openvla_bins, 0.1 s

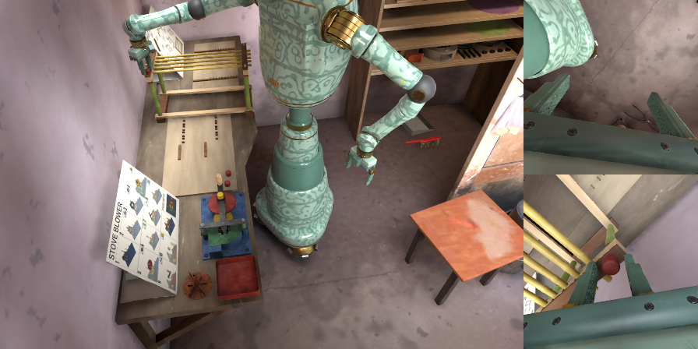R -525 -478 1742, 4 68 73, -44 67 -60, 38. L 416 -4 1651, -3 68 73, 55 62 -56, 110. Base. Camera 2020, -4 -68 -73

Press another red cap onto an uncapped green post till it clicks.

131 126 122 128 125 124 87 128 128 128 128 128 128 255 128 128 128
